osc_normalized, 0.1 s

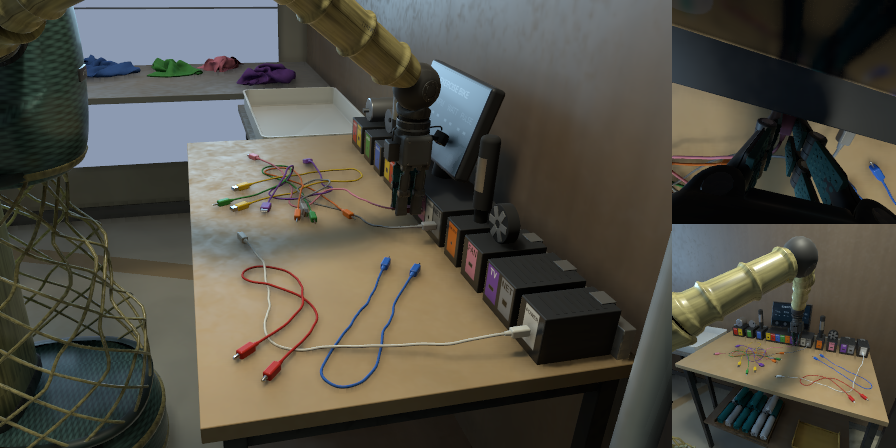R 859 -338 51, -1 0 -100, 9 -100 0, 16. Base. Camera 565 -1401 523, 13 89 -43, 99 -13 2

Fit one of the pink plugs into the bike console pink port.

[0.026, 0.001, -0.002, 0.000, 0.000, 0.000, 0.99, -0.001, 0.000, -0.002]
